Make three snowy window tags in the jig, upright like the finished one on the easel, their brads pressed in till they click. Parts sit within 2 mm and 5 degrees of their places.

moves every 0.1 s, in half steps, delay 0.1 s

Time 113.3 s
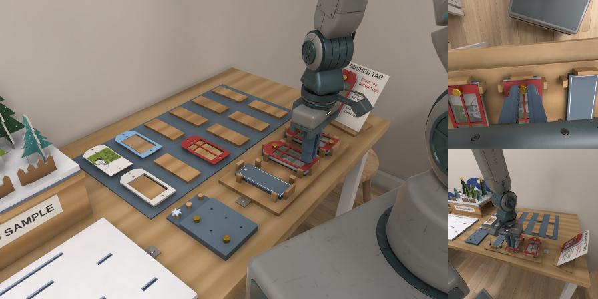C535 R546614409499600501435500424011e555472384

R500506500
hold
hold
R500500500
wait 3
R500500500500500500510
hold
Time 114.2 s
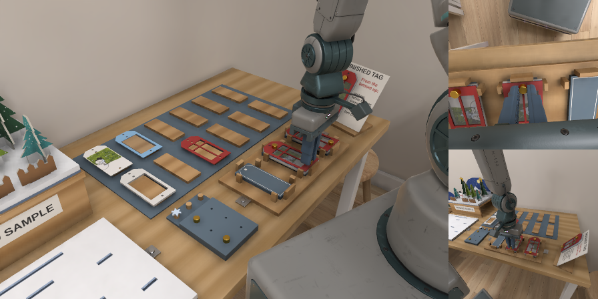C535 R546616409499600501435500424011e555473385

hold
hold
R500498500
R503490497498500499500
R506486496
R503490497
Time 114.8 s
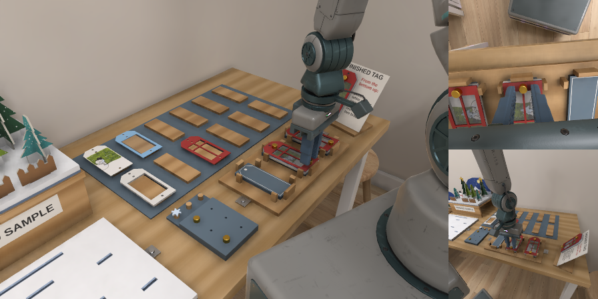C535 R547614409500600500435500424021e555472384

hold
hold
hold
R502500501500502500486
hold
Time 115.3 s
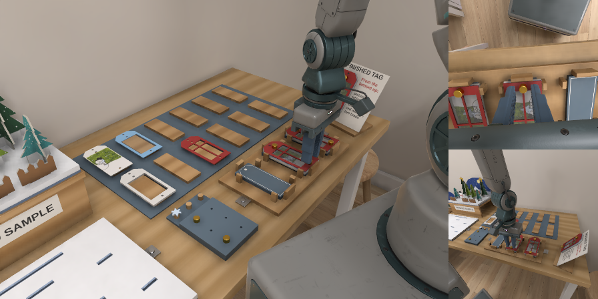C535 R547614408500600500435500424021e556471383

R500500500
hold
R500502500
R500510500
R500516500
R500518500
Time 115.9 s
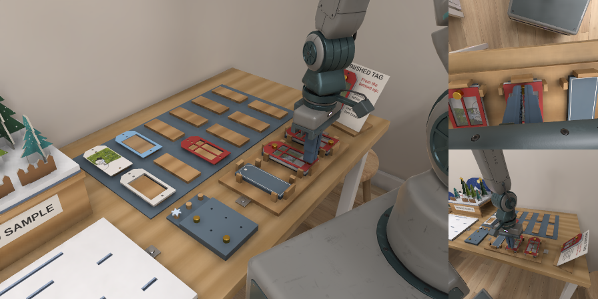C535 R547615408500600500435500424003e556472384

R500522500
R500526500
R500528500
hold
R500522500
R500508500
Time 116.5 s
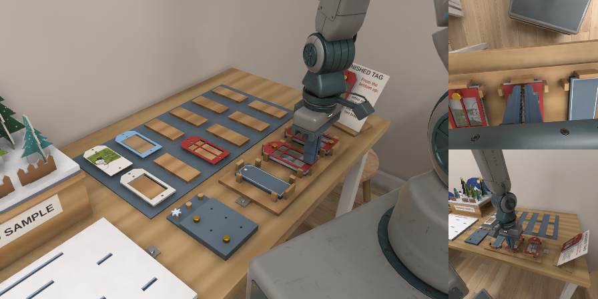C535 R547615409500600501435500424003e555473385

R500498500
R500496500
hold
hold
hold
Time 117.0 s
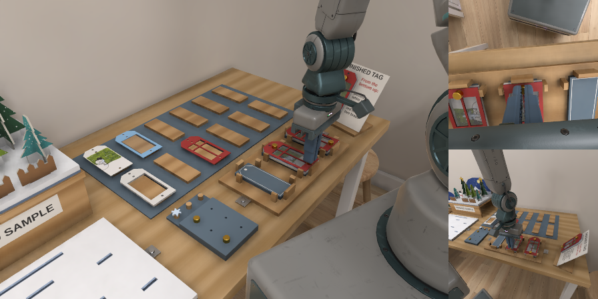C535 R547614409500600500435500424003e556472384

R500492500500500500540
R496484500500500500540
R473480502500500500540
R444482505500500500525
R417488507
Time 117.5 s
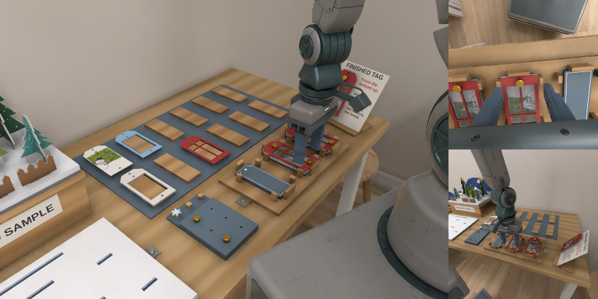C535 R543611409500600500435500424068e555470381

R401494509
R394498511
R392500510
R393500508
R393500508
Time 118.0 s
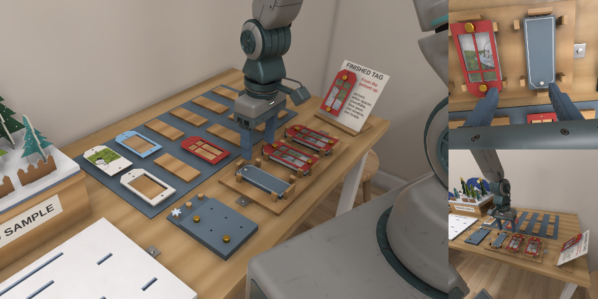C535 R517610411500600500435500424068e540472378

R392500510502500501500
R392502510
R392502510
R392502510
R392500510
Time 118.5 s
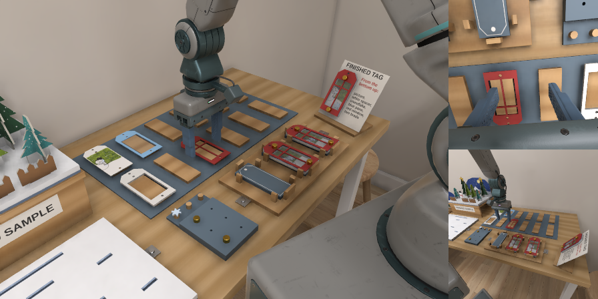C535 R488610413500600500435500424068e525479376

R393500508
R393500508502500501500
R392502510
R392502510
R394506510
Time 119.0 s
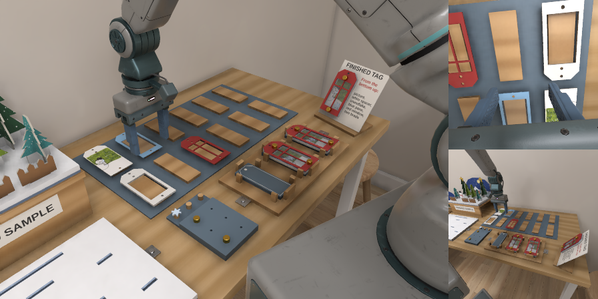C535 R460610415500600501435501424068e511490375

R403510510
R415516506
R438518505
R458518502
R480510502502500501500
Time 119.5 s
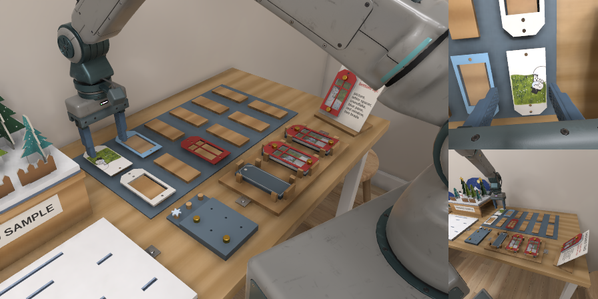C535 R438613417500600501435501424068e499505375

hold
hold
R502500501
hold
hold
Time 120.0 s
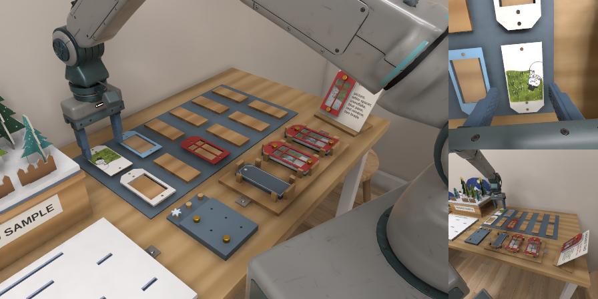C535 R436614417500600502435501424068e497508374

R501506498
R502512496
R502520494
R502522494
R502524496
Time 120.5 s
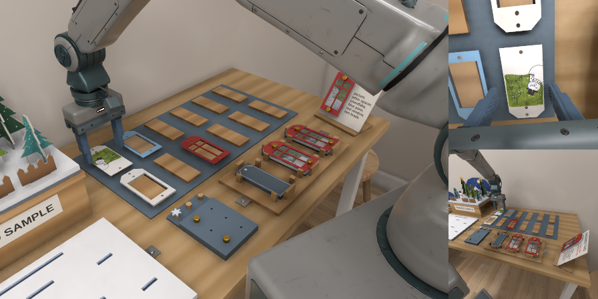C535 R437617416500600502435501424068e497509375

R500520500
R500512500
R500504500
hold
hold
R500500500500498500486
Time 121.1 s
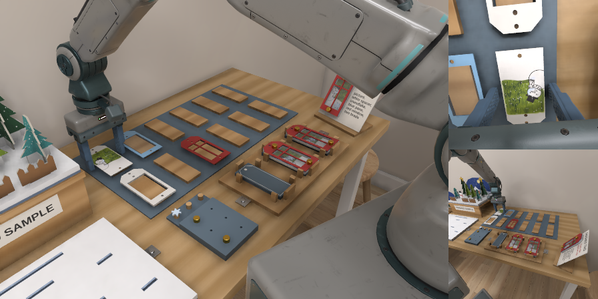C535 R437621416500600502435501424068e496511375

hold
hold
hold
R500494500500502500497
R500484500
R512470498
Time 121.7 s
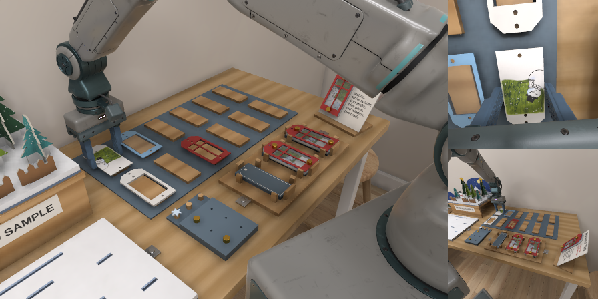C535 R436620416500600502435501424057e496511375

R530458495
R557456489
R583464482
R602476479
R608488480
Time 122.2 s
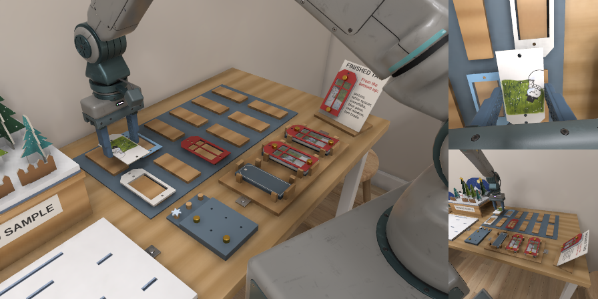C535 R453610413499600502435501424057e506493373

R609496478
R609498478
R609498478
R609500478
R609500478
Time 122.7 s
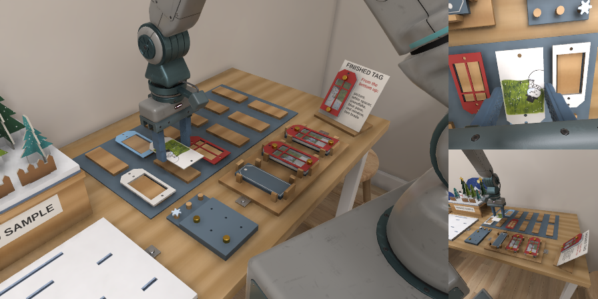C535 R479610408499600502435501424056e517482372

R609498478
R609500478
R609502478
R602506479
R592512482
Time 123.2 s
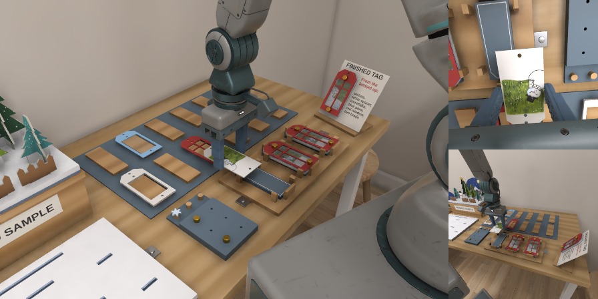C535 R507610402499600502435501424056e530473372

R575516485
R552518489
R529514492
R512508496
hold
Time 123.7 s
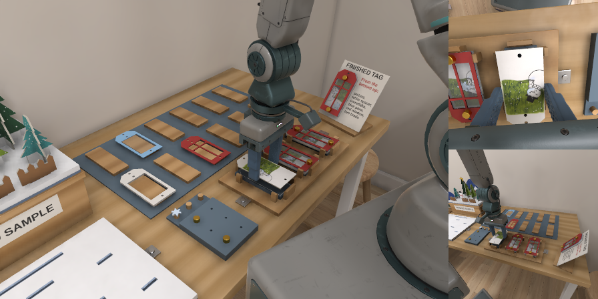C535 R522614399500600502435501424056e537472376

hold
hold
R498510499
R499520497
R499522497
R500518500
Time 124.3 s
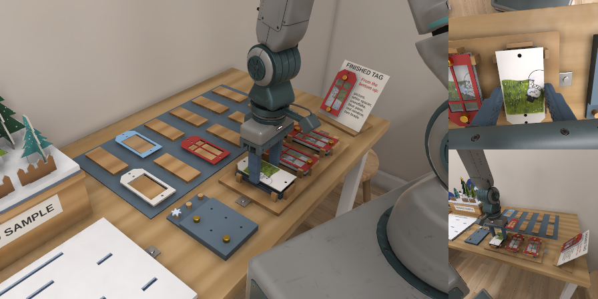C535 R522616399500600502435501424056e536474377

R500514500
R500510500
R500506500
hold
hold
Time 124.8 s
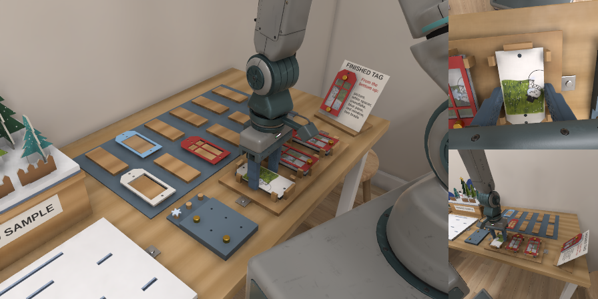C535 R522620399500600502435501424056e534476379

R500500500500500500512
hold
hold
hold
R500498500
R500484500
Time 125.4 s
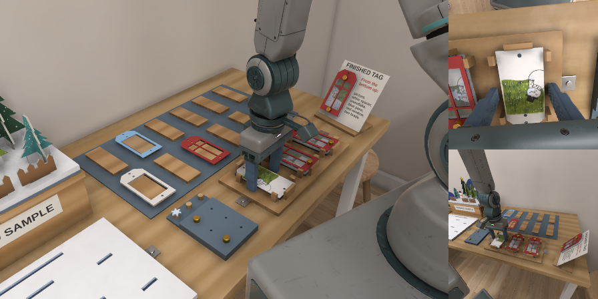C535 R522620399500600502435501424068e534476379

R498470499
R479462498
R456464497
R428472496
R411482496
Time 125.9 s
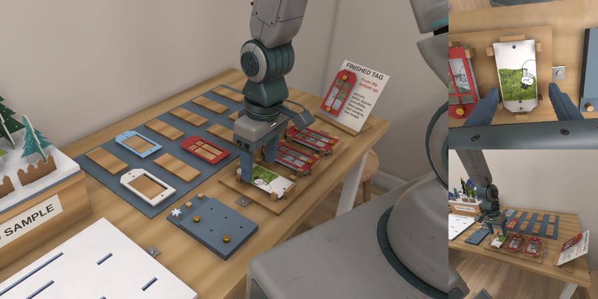C535 R517613398500600502435501424068e535472373

R400490496
R398496495
R398500495
R398502495
R398502495499500502500
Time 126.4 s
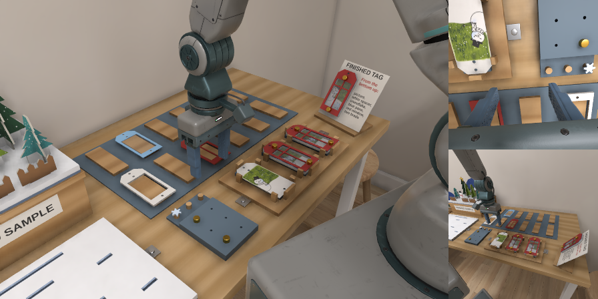C535 R492610397500600502435501424068e523474367

R400504496
R409508495
R420514495
R441516497
R460514498
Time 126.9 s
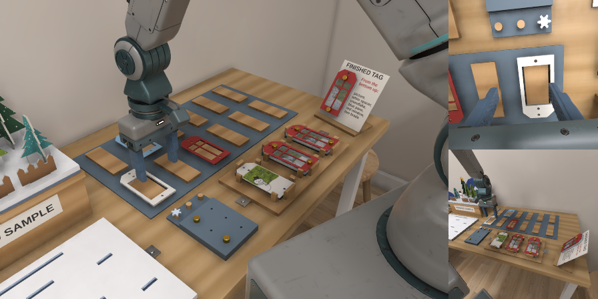C535 R467612395500600501435501424068e510483365

R481508499
hold
hold
hold
hold
R501504498
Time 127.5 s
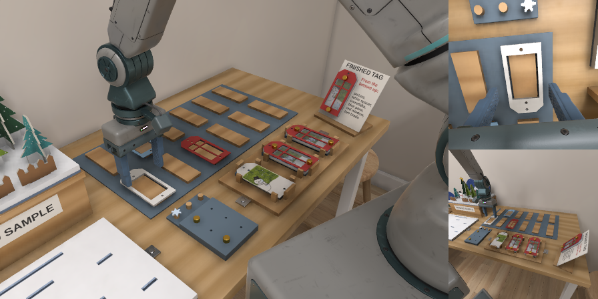C535 R462614395499600501435500424068e507486365

R503512497498500499500
R504520495
R502524496
R501524498500498500500
R500522500
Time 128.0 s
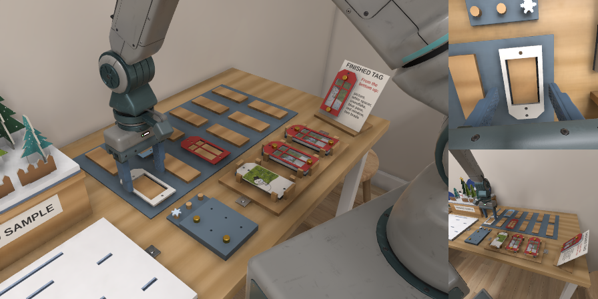C535 R462617394499600500435500424068e506488366

hold
R500504500
hold
hold
R502500501500500500486
hold
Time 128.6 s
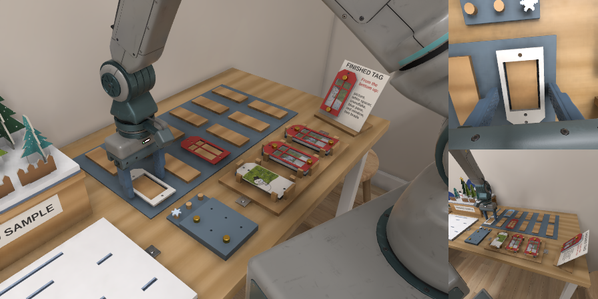C535 R462620394499600500435500424068e505490367

hold
hold
R500494500
R500484500500500500497
R511472500
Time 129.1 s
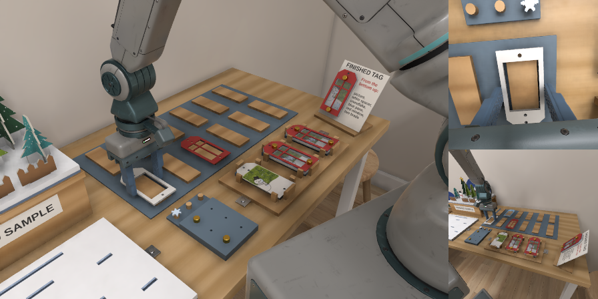C535 R462619394499600500435500424057e505489366

R528460501
R552460504
R579466507
R596478507
R601488507
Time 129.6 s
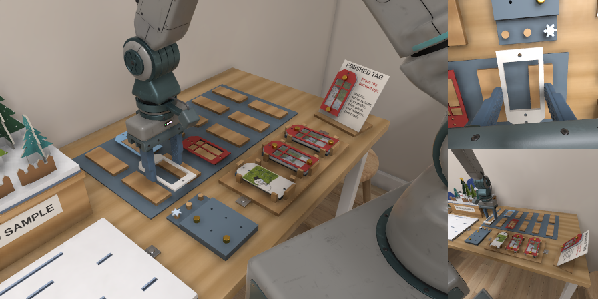C535 R475611395499600501435500424056e513481366

R601496507
R603500508
R603500508
R601502507
R596504507
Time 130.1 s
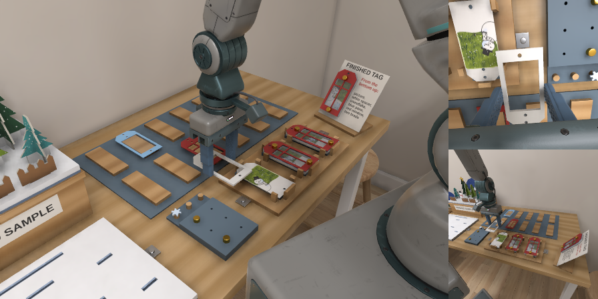C535 R505610398499600501435500424056e530472370

R588510506
R571512506
R550512503
R530510501
R513504501
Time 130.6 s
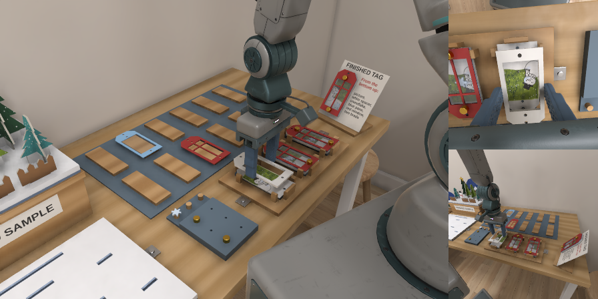C535 R521613399499600501435500424056e538471375

hold
hold
R500500500
R500506500
R501516498
R501520498
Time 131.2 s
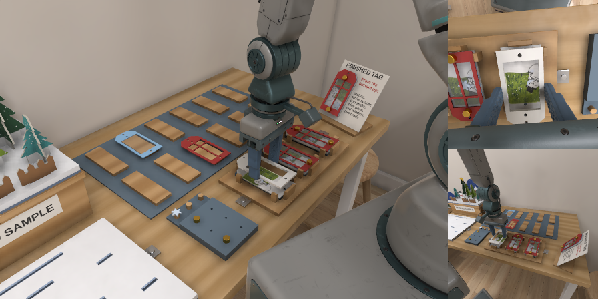C535 R522614399500600501435500424056e538472376

R501520498
R500516500
R500512500
R500508500
hold
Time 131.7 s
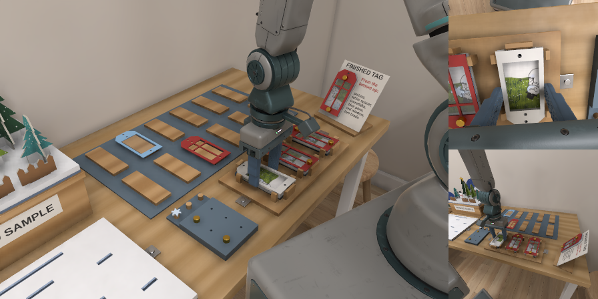C535 R522618399500600501435500424057e536475379

R500502500
hold
hold
R500500500498500499508
hold
hold
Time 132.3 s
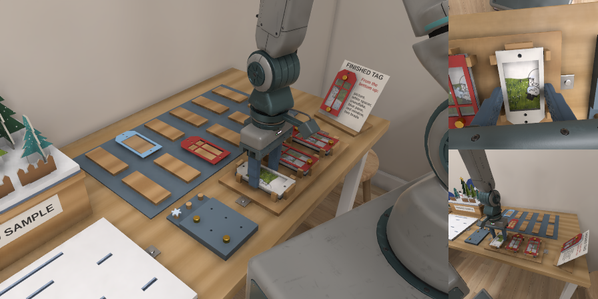C535 R522618399500600501435500424064e536475379

hold
R500492500
R500478500
R490468494
R472466484
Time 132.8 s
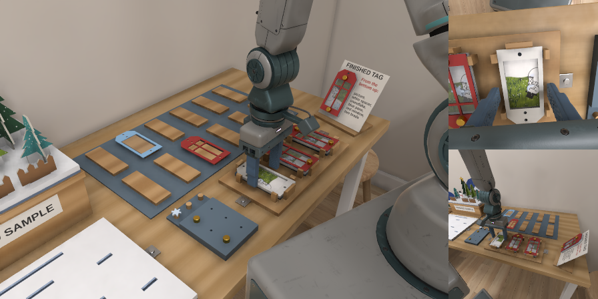C535 R522616399500600500435500424065e537474378

R447472472
R427482461
R417490455500502500500
R413496453
R413500453
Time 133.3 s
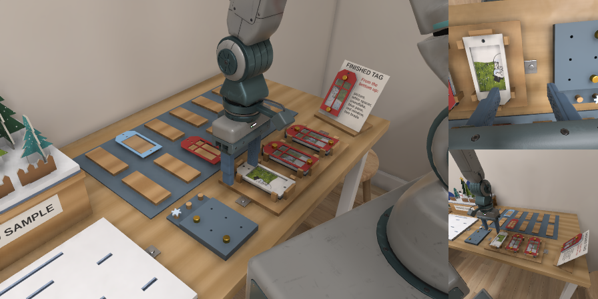C535 R507610391500600500435500424065e530470367

R415502454
R419506456502500501500
R426510459
R438514466
R457516478
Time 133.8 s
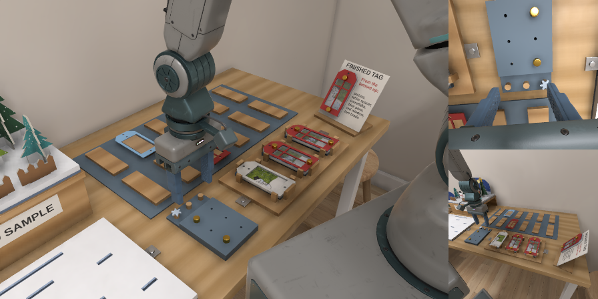C535 R485611378500600501434501424065e517473357

R477512488
R492504494
hold
R500500500
hold
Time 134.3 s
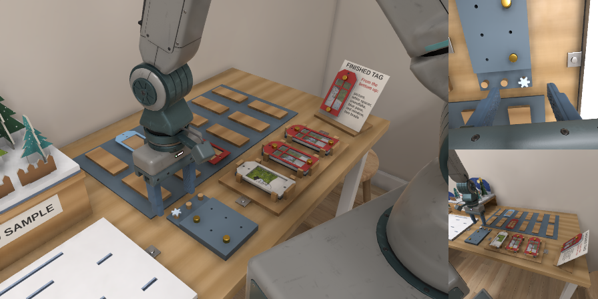C535 R479614375499600501434500425065e513476355

R500502500500500500460
R503504497500500500460
R503510497500500500460
R502514496500500500490
R502516496
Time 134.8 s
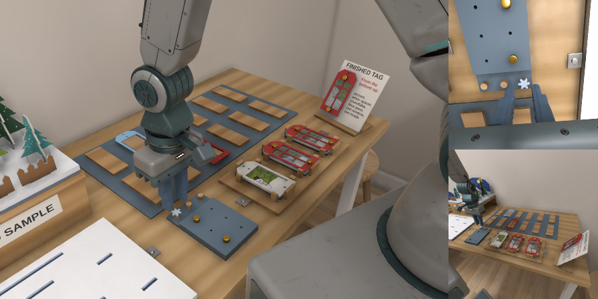C535 R479615375499600501434500425022e511477356

R501518498
R501518498
R500516500
R500510500
hold
